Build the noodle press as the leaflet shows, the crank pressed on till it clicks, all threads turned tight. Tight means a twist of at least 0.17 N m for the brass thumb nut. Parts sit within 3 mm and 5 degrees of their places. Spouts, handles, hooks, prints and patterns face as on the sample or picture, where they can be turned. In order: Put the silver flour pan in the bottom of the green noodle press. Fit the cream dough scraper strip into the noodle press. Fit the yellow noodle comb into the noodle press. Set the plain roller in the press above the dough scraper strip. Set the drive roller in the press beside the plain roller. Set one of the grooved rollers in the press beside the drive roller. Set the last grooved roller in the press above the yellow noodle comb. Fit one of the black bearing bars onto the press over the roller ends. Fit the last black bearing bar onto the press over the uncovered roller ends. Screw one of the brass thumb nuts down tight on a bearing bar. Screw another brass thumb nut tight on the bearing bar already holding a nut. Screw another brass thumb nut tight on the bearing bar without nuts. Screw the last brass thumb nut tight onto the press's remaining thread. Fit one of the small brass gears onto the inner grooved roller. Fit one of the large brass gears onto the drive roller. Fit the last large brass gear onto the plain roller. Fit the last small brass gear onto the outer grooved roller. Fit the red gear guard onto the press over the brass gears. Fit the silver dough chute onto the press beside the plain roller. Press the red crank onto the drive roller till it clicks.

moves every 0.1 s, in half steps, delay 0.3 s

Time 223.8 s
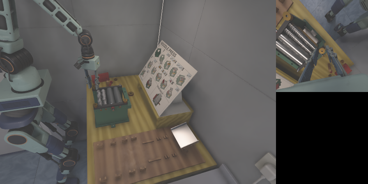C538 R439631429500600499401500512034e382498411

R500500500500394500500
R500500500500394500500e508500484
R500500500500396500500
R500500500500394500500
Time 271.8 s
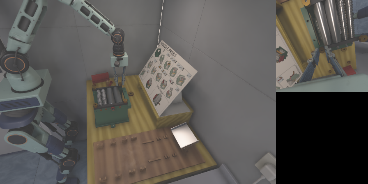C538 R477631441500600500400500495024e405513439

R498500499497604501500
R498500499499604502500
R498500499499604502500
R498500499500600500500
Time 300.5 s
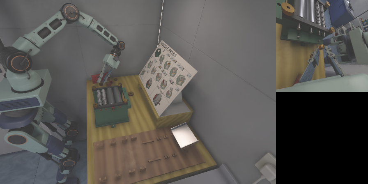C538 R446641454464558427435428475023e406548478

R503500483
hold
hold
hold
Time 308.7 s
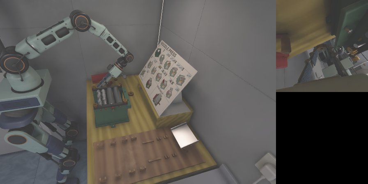C538 R442649457437567461521466408038e426546455

R530480497443530447500
R528488496444530445500
R528494496448530443500
R528498496449528441500
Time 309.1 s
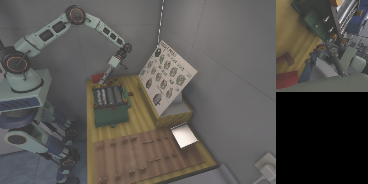C538 R449642456451567444481429432038e418545466

R527500493455524442500
R526500488465520450500
R520498479478514468500
R513500475490506485500
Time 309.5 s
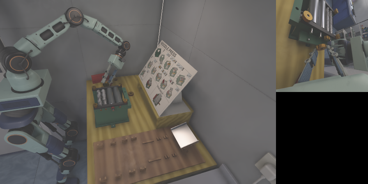C538 R455641455466561428438428468038e411551476

R506500483
R501498494498500499500
hold
hold
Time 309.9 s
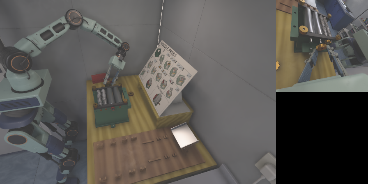C538 R458641451470558424426436480038e410553478

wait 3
R502500497
R502500492
R502500489
R502500489
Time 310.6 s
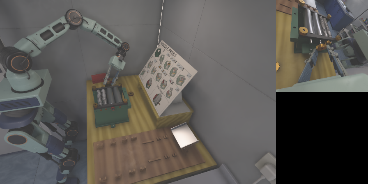C538 R458641451470558424426436480038e410553478

R503500490
R503498490
hold
hold
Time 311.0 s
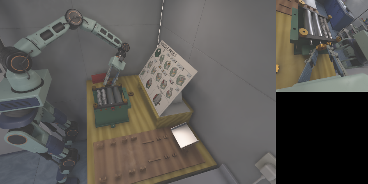C538 R458641449470558424426436480038e410552477

hold
R500500496
R502500492
R503500490
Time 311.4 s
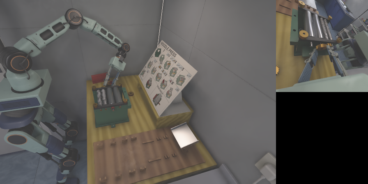C538 R459641448470558424426436480038e410552477

R502500492
R501500494
hold
hold
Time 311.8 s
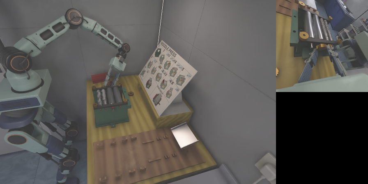C538 R459641446470558424426436480038e411552477

hold
R499500502500500500510
R499500502500500500503
hold
hold
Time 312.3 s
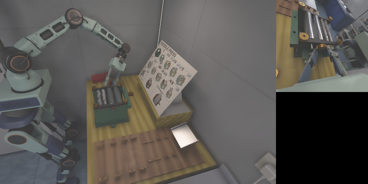C538 R459641445470558424426436480039e411552477

hold
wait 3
Re511490486
Re521484473
Re524482468
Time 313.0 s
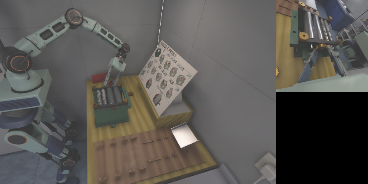C538 R459641446470558424426436480042e411552477

Re523486470
hold
hold
hold
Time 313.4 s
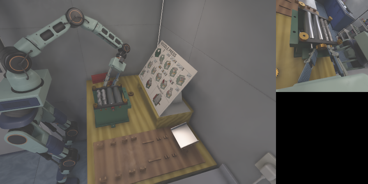C538 R459641446470558424426436480042e416549471

R504492509
R509484520502500501500
R512478531503498502500
R514474534504492505500
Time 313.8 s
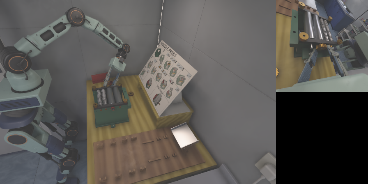C538 R459641446470557424426436480042e416549470

R515480530510480511500
R514490520518468520511
R513498513525454529500
R517500510526442534500
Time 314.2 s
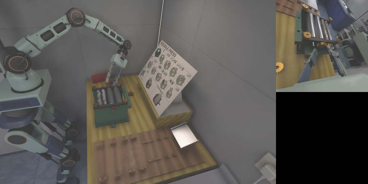C538 R462636452472559424429434475042e415548470

R518500513525434536500
R519500511522430537500
R519502511519428535500
R519502511515428533500
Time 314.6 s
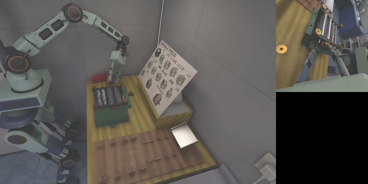C538 R465635455486567427461429442053e413539466

R518502513509428531500e492464471
R518506513505424531500
R516510512501424529500
R518514513498424527500
